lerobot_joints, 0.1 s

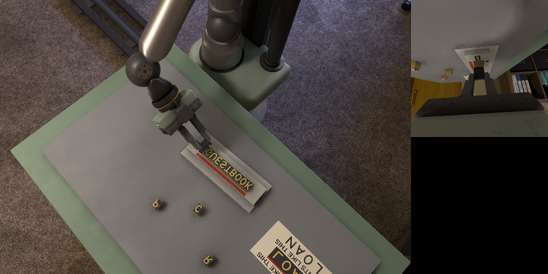R joints -31 1 -16 116 57 66 74, 397 275 935, -6 77 -63, -100 -8 0, 23. Torso joints 276. Base. Camera 603 509 1747, -25 -27 -93, -73 69 0
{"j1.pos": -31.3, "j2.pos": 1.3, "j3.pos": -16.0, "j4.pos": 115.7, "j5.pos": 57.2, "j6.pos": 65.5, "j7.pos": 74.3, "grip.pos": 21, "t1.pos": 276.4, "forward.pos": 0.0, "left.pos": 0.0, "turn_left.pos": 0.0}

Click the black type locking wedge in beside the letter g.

{"j1.pos": -31.3, "j2.pos": 1.5, "j3.pos": -16.0, "j4.pos": 115.7, "j5.pos": 57.2, "j6.pos": 65.5, "j7.pos": 74.1, "grip.pos": 0, "t1.pos": 276.3, "forward.pos": 0.0, "left.pos": 0.2, "turn_left.pos": 0.0}
